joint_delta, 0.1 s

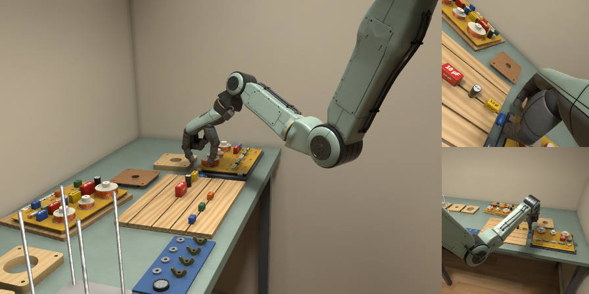R joints 28 16 96 18 -78 -35, 628 -208 68, 3 -8 -100, 99 13 2, 23, tips 19 26 148, 20 85 150, 8 52 89, -13 48 79. Torso joints 669. Camera 57 906 503, 39 -87 -30, -91 -41 -1

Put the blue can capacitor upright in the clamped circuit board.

R499498499496506503499t500500500i500500500m500500500r500500500
